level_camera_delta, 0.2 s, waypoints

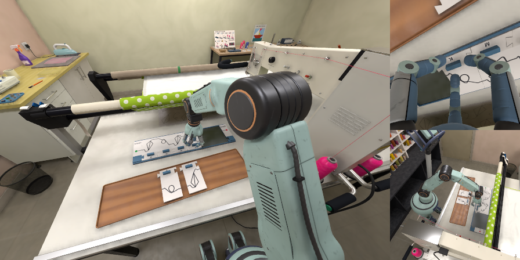R -7 555 470, -1 100 2, -78 -2 63, 35, tips 0 -25 146, 22 13 146, -22 13 147. Base. Head -14 44. Camera 630, 0 70 72, 100 0 0

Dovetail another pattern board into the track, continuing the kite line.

R497500481495452498501t500500499i500500500m500500499
